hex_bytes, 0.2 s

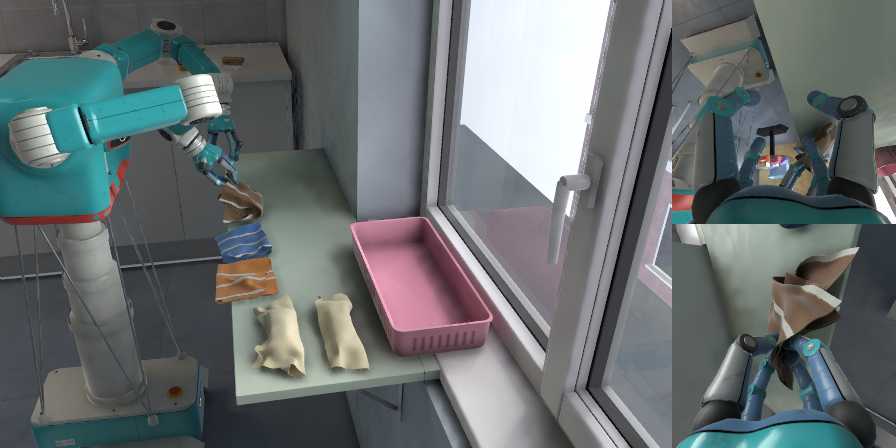R -290 680 1535, 61 78 10, -67 45 60, 6, tips 0 -13 124, 7 0 123, 0 7 123, -12 0 123. L -341 679 1709, 4 94 -35, 77 19 61, 69, tips 0 41 123, 42 0 123, 0 -41 123, -41 0 123. Base. Camera 768, 0 47 88, 100 1 0

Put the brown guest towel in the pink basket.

75F74C7C2800800800FFF80080080080080080080080080080080080080080080080080080072C800800800800800800800800800800800800800800800
